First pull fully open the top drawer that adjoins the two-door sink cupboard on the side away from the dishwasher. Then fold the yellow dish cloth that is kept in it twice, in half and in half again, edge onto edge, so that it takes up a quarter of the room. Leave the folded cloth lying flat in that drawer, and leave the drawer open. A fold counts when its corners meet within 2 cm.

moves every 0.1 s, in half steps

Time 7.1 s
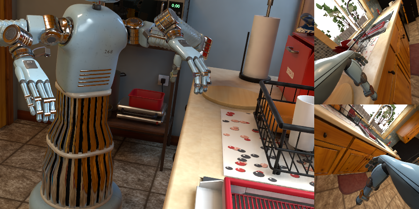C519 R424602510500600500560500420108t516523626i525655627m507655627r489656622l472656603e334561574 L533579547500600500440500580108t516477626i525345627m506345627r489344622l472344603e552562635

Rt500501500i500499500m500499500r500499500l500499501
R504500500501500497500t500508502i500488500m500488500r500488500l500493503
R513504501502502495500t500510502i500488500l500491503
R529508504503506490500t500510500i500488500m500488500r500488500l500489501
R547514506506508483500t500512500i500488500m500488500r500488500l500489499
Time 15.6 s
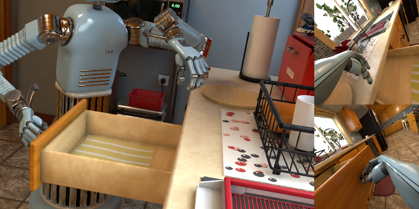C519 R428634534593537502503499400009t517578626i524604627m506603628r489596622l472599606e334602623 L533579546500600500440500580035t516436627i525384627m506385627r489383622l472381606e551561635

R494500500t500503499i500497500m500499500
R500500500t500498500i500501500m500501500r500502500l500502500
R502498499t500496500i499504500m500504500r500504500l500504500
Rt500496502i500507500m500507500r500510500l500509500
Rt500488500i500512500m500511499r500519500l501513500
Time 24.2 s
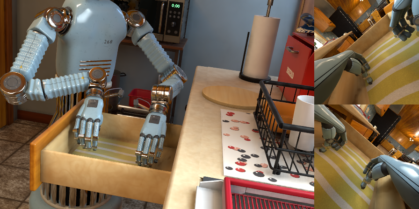C519 R462638537504600500500500400037t516563627i525616627m507615627r489616622l473619606e387604560 L506642527500600499515501599036t516437627i525385627m506385627r489383622l472381606e529599638

L518502497
L522502496
L525502497
L525504497i500499500
L521504499
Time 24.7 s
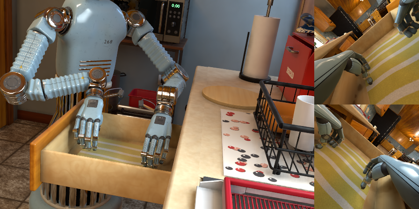C519 R462638537504600500500500400037t516563627i525616627m507615627r489616622l473619606e387604560 L511642526500600499515501599037t516438627i525385628m506385627r489383622l472381606e531597637

L516504498
hold
L504504500t499501500
L503504501
hold
R500502500
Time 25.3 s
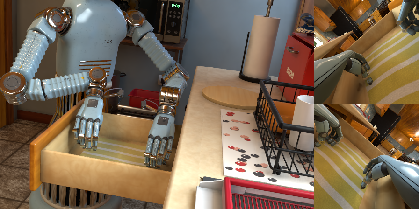C519 R462638537504600500500500400037t516563627i525616627m507615627r489616622l473619606e387604560 L513642525500600499515501599037t516438627i525385627m506385627r489383622l472381606e531596637

R499508496498498501500 Li500499500
R498514490
R499520492500498500500
R499520496
R500512500 Li500499501
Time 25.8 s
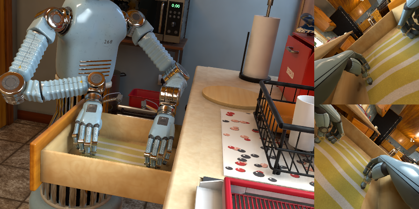C519 R461642535503600500502500400037t516563627i525616627m507615627r489616622l473619606e385605561 L513642525500600499515501599037t516438627i525384627m506385627r489383622l472381606e531596637

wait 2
Lt501500500
R500504500 L503506501
R500508500 L503508501
R500512500t501499500 L501510502
hold
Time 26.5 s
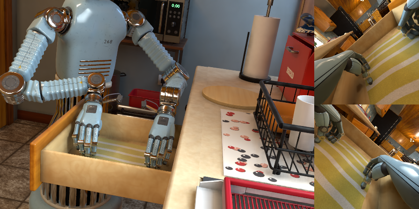C519 R462642535504600499502499400037t516562627i524615627m507615627r489616622l473619606e385605561 L513642526500600498515502599037t516438627i525384627m506385627r489383622l472381606e531596637

Rm500501501
Li501499500
Ri501501501
Rm500502501
L500510500t499500500
Li500499501
Rt501505499i500495500m500496501r500495500l500495500 Lt500495499i500505500m500505500r500505500l500505500
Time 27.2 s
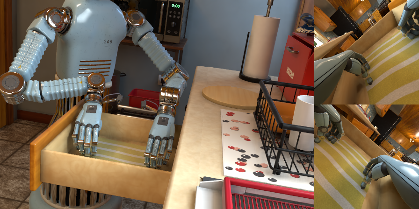C519 R462642535504600499502499400036t516562627i525615627m507615627r489616622l473619606e385605561 L513642525500600498515502599036t516438627i525384627m506385627r489384622l472381606e531596637

R500510500t500505499
Rt500505499i500495500m500495500r500495500l500495500 L501512502t500495499i499505500m500505500r500505500l500505500
R501508502t499504502i500495500m500495500r500495500l500495500 Lt500496502i499505501m500505501r500505500l500505500
Rt500504500i500495500m500495500r500495500l500495500 Lt500496500i499505501r500505500l500505500
R499510503t500505499i500495500m500495500r500495500l500495500 Lt500495500i500505501m500505501r500505500l500505500
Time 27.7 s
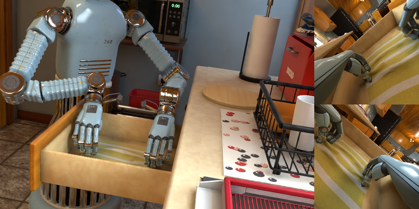C519 R462642535504600499502499400021t516570627i525607627m507608627r489608622l473610606e385605561 L513642525500600498515502599021t516430627i525392627m506393627r489392622l472390606e531596637

Ri500495500m500495500r500495500l500495500 L503514501i500505500m500505500r500505500l500505500
R498508501i500495501m500495501r500495500l500495500 Li500505500m500505500r500505500l500505500
Ri500495501m500496501r500495500l500495500 L501514504i500505500m500505500r500505500l500505500
Ri500495501m500495501r500495500l500495500 Lt500499499i500505500m500505500r500505500l500505500
R499512498t500495502i500494500m500495500r500495500l500495500 Lt500493499i500504500m500505500r500505500l500505500
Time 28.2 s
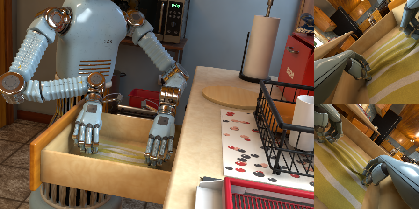C519 R462642536504600499502499400010t516574626i525600628m507600627r489600622l472602606e385605561 L513642526500600499515501599009t516426627i525399627m506400627r489400622l472398606e531596637

Ri500494500m500495500r500495500l500495500 Li500505500m500505500r500505500l500505500
R500510500i500494500m500495500r500495500l500495500 Lt500495499i500504500m500505500r500505500l500505500
Ri500494500m500495500r500495500l500495500 L502514499t500501500i500504500m500505500r500505500l500505500
Ri500494500m500495500r500495500l500495500 Lt500499500i500505500m500505500r500505500l500505500
Rm500495500r500496500l500496500 L501512502t501500500m500505500r500504500
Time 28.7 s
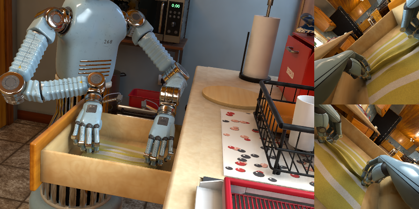C519 R462642535504600499501499400002t516573628i525590628m507592627r489592622l472595606e385605561 L513642525500600499515501599000t516422627i525405627m506407628r489408622l472406606e531596637

Rt501516495i498495498m500498499 Lt500499500i500505501
R499510503t502524491i497492496m499496498 Lt500498499i500502500m500501499
Rt503529487i496488494m499494497 L500512500t501489496i499505498m500503498
Lt502480492i497509496m499506497
R499508498 L500512500t503475489i497513495m499509497
